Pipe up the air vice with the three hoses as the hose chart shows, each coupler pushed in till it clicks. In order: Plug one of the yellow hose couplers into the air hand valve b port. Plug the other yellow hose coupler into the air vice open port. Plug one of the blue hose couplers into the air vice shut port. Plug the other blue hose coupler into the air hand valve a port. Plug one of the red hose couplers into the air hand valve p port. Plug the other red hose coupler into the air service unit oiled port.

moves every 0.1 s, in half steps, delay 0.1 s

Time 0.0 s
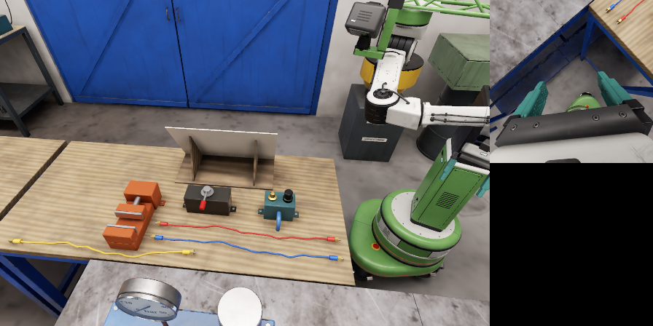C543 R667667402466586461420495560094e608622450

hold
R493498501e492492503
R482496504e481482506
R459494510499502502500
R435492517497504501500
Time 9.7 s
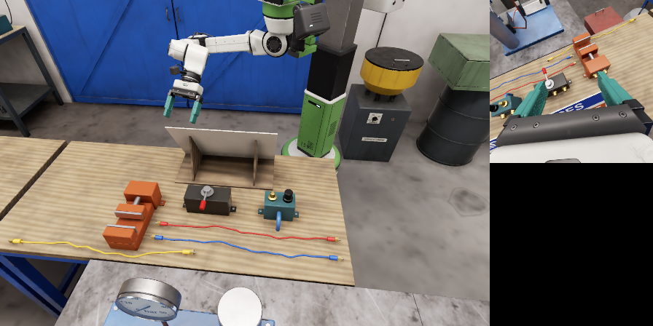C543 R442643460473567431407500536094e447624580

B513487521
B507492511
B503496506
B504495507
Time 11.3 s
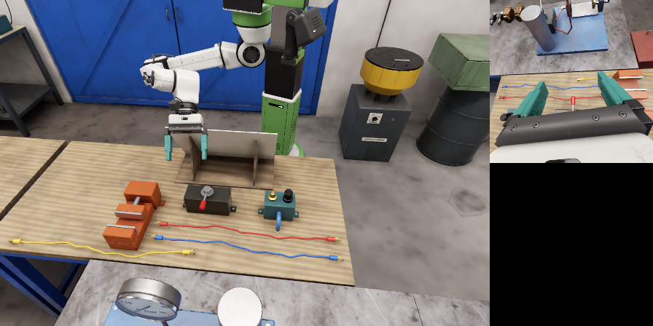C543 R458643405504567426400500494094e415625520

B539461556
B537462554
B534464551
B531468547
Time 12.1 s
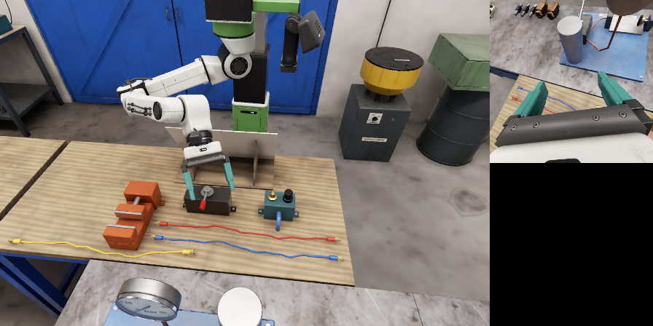C543 R480643374524567430406500467094e406624468

B510489515
B505494508
hold
hold
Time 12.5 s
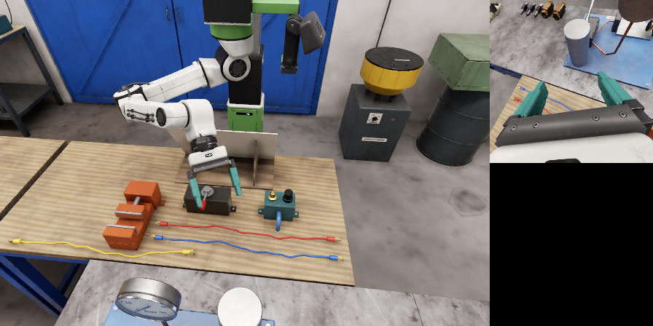C543 R485643369528567431407500462094e407624460

hold
hold
R500504500501498503500
R498514499504494506500
R496528500507490513500
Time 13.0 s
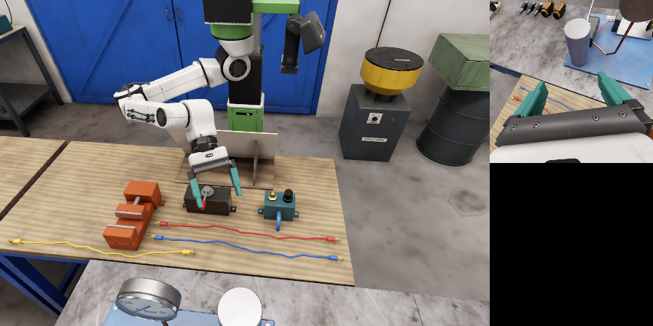C543 R485643369528568432408499461094e407624460

R494544499510484521500
R489556499513478527500
R485566503518472531500
R478574507520468535500
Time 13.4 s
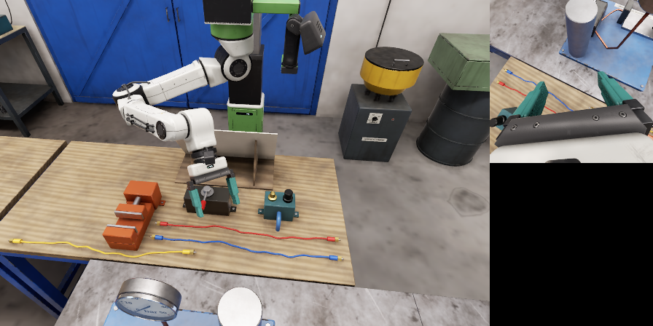C543 R484652369525575440413490451094e407622458

R471580508522464536500e506476480
R465582511523460534500e509470478
R457580514525456535500e509470478
R452574516526456533500e513474475
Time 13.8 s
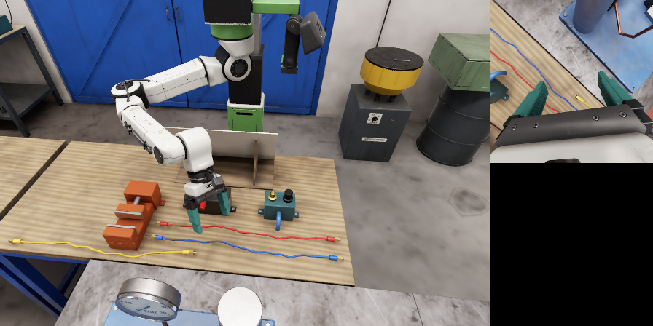C543 R477671371516591461437479425094e409617453

R446568518527456531500e512472477
R441560519526458529500e510472480
R441552519524460523500e513476480
R443542516524464519500e512476481
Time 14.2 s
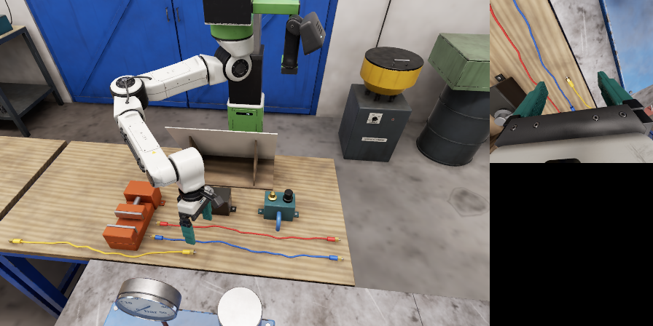C543 R465685375504598482468485406094e411612448

R446530513520468517500e511476483
R453524512518472514500e507486486
R461516510513478509500
R471512508510486507500
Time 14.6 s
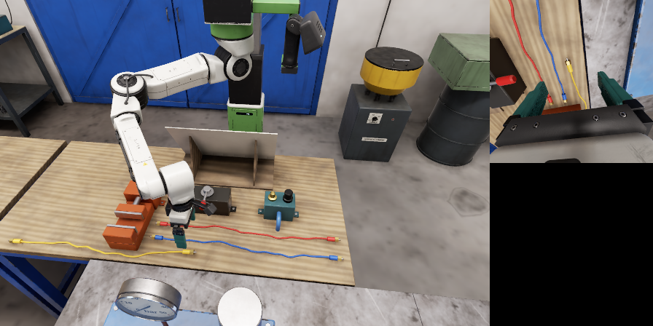C543 R454691377496600497492497400094e414607445

R482506504506492505500
R492502503
hold
hold
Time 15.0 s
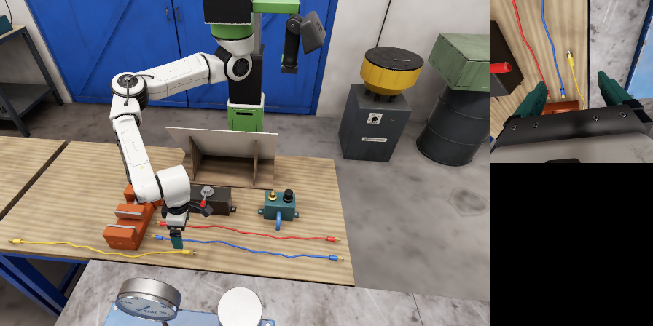C543 R451693378493600500497500400094e414607444

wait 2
R500510500500500500460e502494496
R499524502500500500460
R497546501500500500460
R495564502
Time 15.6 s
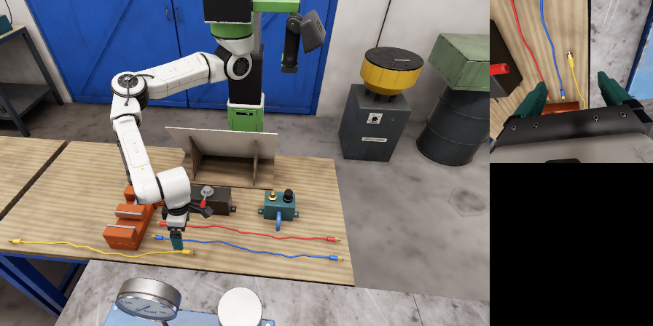C543 R451695378493600500497500400093e415607444

R493572501498500499460
R494570504500500500461
R495554502500500500500
R497534501
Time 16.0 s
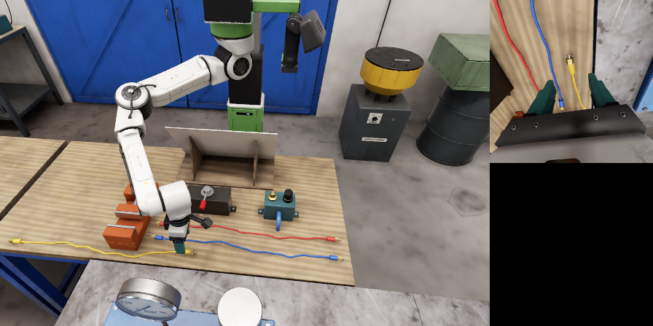C543 R449710379493600501497500400057e416616443

R497514501
hold
hold
hold
R500500500
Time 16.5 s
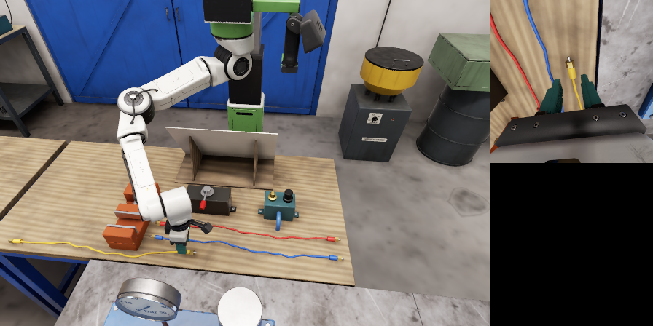C543 R449714379493600500497500400036e416619443

hold
R502508501
R503516499
R504526497
R505532498
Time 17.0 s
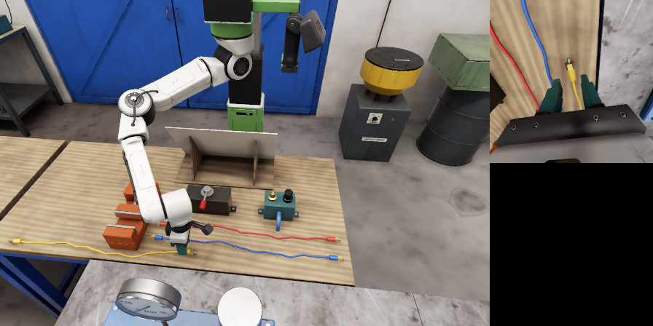C543 R449717378493600500497500400036e417620442

R504532500
R501528498500500500464
R500518500
R500510500
